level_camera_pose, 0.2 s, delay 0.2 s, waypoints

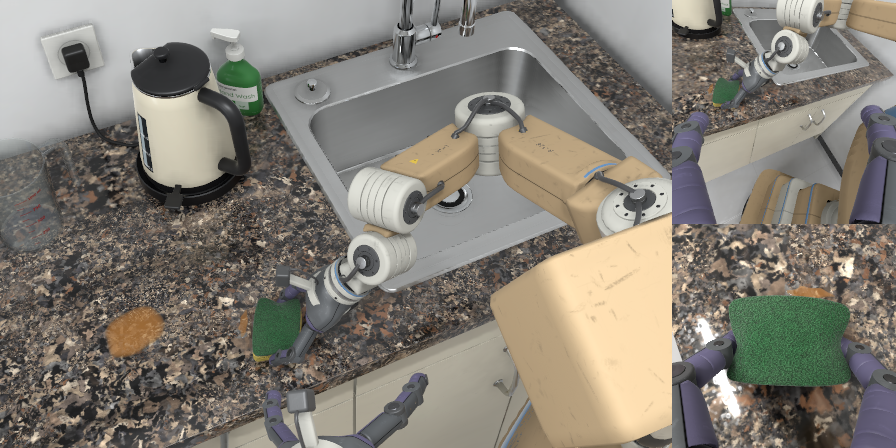R -94 1014 615, -60 80 1, 2 0 100, 70, tips 0 -42 146, 0 45 147. L -3 736 376, 16 48 86, 96 -28 -3, 126, tips 0 75 146, 0 -74 147. Camera 1941, -1 78 62, 100 1 0
R476754404440580501502500600070t500500500i500500500 L499684344516548586596472497126t500500500i500500500

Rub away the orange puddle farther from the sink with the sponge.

R474754410440580501501500600055t500504500i500492500 L499684344516548586596473497126
